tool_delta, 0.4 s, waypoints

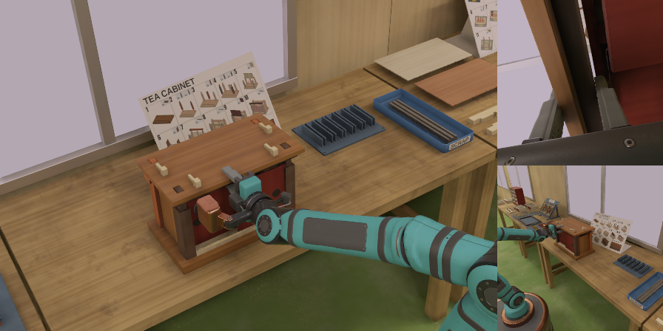R -102 1016 1328, -53 0 85, 1 100 0, 32. Base. Camera 2042, -3 59 80, 100 5 0

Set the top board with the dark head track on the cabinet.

R500519500502500500469 B500500500
